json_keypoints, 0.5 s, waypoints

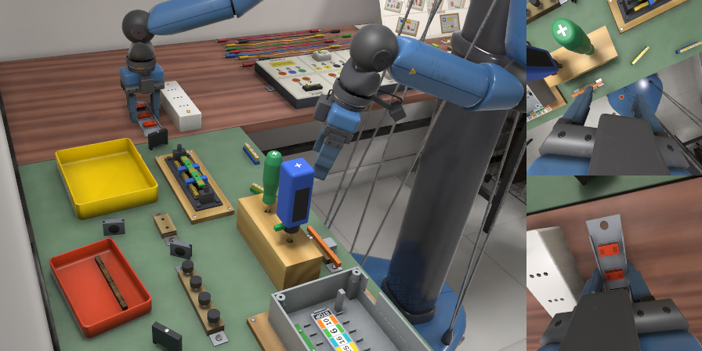R 593 -307 13, 0 0 -100, 99 14 0, 46. L 341 172 157, 21 -11 -97, -45 -89 0, 74. Base. Camera 738 907 684, -30 -76 -57, -95 31 8
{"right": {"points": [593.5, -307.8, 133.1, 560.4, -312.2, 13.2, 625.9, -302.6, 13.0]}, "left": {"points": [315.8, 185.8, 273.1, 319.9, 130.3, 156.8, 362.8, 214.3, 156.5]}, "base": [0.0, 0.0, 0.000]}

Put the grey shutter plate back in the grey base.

{"right": {"points": [591.3, -296.6, 187.3, 563.1, -300.3, 67.3, 619.1, -292.1, 67.2]}, "left": {"points": [315.6, 185.8, 273.2, 319.8, 130.3, 156.9, 362.6, 214.4, 156.6]}}
